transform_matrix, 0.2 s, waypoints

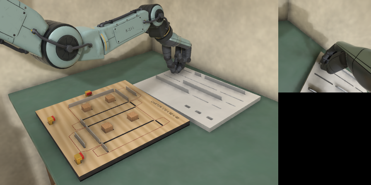R 857 29 33, 4 -1 -100, 99 -14 4, 0, tips 20 48 148, 30 65 149, 8 64 149, -13 49 76. Base. Camera 110 -535 447, 61 63 -48, 70 -72 -5
matrix: 0.137 0.990 0.036 0.857 0.991 -0.137 -0.008 0.029 -0.003 0.037 -0.999 0.033; gripper: 0.000; thumb: 0.020 0.048 0.148; index: 0.030 0.065 0.149; middle: 0.008 0.064 0.149; ring: -0.013 0.049 0.076
base: 0.000 0.000 0.000

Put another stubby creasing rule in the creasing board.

matrix: 0.137 0.990 0.037 0.856 0.991 -0.137 -0.008 0.030 -0.003 0.037 -0.999 0.048; thumb: 0.021 0.062 0.144; index: 0.029 0.059 0.148; middle: 0.007 0.056 0.146; ring: -0.013 0.049 0.074
